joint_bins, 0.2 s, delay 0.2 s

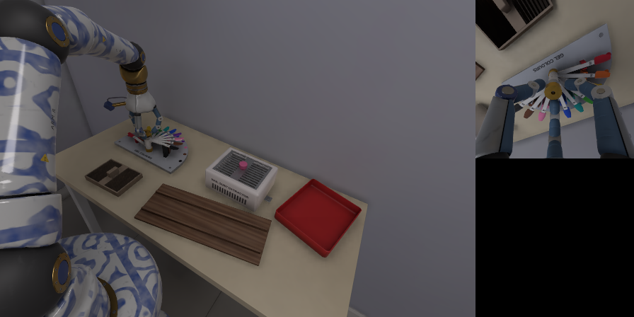R joints -61 46 -19 73 14 63 -6, 427 432 845, 1 0 -100, 68 73 1, 37, tips 0 -26 147, 23 14 146, -23 13 146. Torso joints 441. Base. Camera 150 -260 1323, 57 52 -64, 72 -69 9

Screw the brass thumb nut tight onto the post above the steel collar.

140 125 148 130 112 124 57 67 128 128 128 128 128 128 128 128 128 128 128 128 128
